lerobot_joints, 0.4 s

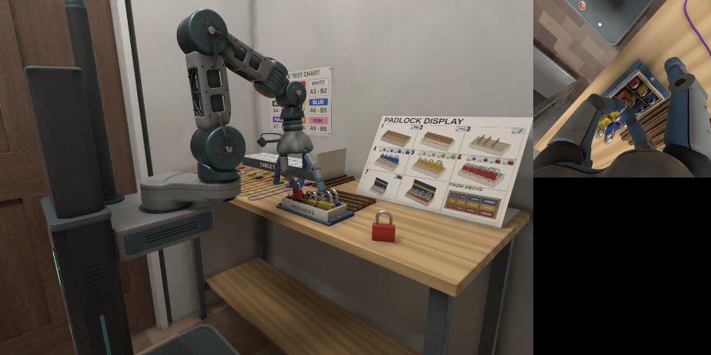R joints 55 -49 -12 138 9 53 -12, 387 -192 906, 0 -9 -100, 100 -1 0, 0, tips 0 -7 156, 98 0 155, 0 6 157, -97 0 156. Torso joints 530. Base. Camera -239 -817 1146, 61 75 -24, 77 -64 -4
{"j1.pos": 54.7, "j2.pos": -49.3, "j3.pos": -11.8, "j4.pos": 137.9, "j5.pos": 8.6, "j6.pos": 53.3, "j7.pos": -11.7, "grip.pos": 0, "thumb_x.pos": 0.0, "thumb_y.pos": -6.8, "thumb_z.pos": 156.4, "index_x.pos": 97.5, "index_y.pos": 0.0, "index_z.pos": 155.5, "middle_x.pos": 0.0, "middle_y.pos": 6.4, "middle_z.pos": 156.6, "ring_x.pos": -97.3, "ring_y.pos": 0.0, "ring_z.pos": 156.1, "t1.pos": 529.8, "forward.pos": 0.0, "left.pos": 0.0, "turn_left.pos": 0.0}

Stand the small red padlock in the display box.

{"j1.pos": 55.8, "j2.pos": -48.5, "j3.pos": -11.0, "j4.pos": 139.4, "j5.pos": 5.7, "j6.pos": 49.9, "j7.pos": -11.6, "grip.pos": 0, "thumb_x.pos": 0.0, "thumb_y.pos": -3.8, "thumb_z.pos": 154.8, "index_x.pos": 103.3, "index_y.pos": 0.0, "index_z.pos": 153.1, "middle_x.pos": 0.0, "middle_y.pos": 0.5, "middle_z.pos": 153.1, "ring_x.pos": -102.1, "ring_y.pos": 0.0, "ring_z.pos": 153.5, "t1.pos": 529.8, "forward.pos": 0.0, "left.pos": 0.0, "turn_left.pos": 0.0}
